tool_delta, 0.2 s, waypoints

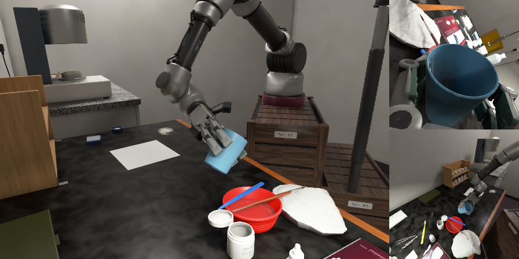R 76 253 596, 42 38 -82, -53 -64 -56, 69. Camera 376, -1 31 95, 100 3 0

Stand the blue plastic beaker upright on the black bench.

R501467456502501528495
